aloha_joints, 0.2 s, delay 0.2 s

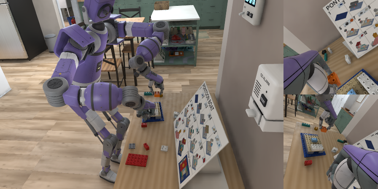R joints 80 70 -63 100 107 -60 -50, 455 -260 134, -7 3 -100, 35 94 0, 0, tips 21 44 80, 17 48 124, 6 43 74, -10 40 66. L joints 118 12 -112 118 50 -95 131, 427 -10 132, 0 1 -100, -94 -33 -1, 15, tips 15 -26 124, 15 -67 125, 7 -45 63, -10 -42 56. Torso joints 416. Base. Camera 789 -980 761, -37 77 -52, 92 39 -7
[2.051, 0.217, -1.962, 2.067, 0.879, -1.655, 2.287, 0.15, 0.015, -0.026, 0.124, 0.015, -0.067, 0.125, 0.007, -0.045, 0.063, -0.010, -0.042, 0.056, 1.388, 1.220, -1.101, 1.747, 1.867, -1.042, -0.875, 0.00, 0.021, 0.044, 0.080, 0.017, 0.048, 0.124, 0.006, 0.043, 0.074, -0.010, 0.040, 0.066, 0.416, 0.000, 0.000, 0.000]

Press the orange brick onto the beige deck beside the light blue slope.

[1.912, 0.165, -2.061, 2.089, 0.780, -1.732, 2.503, 0.00, 0.016, -0.043, 0.119, 0.017, -0.050, 0.120, 0.007, -0.045, 0.063, -0.010, -0.041, 0.056, 1.389, 1.220, -1.100, 1.748, 1.867, -1.043, -0.874, 0.00, 0.021, 0.045, 0.081, 0.017, 0.049, 0.125, 0.006, 0.043, 0.075, -0.010, 0.040, 0.066, 0.415, 0.000, 0.000, 0.000]
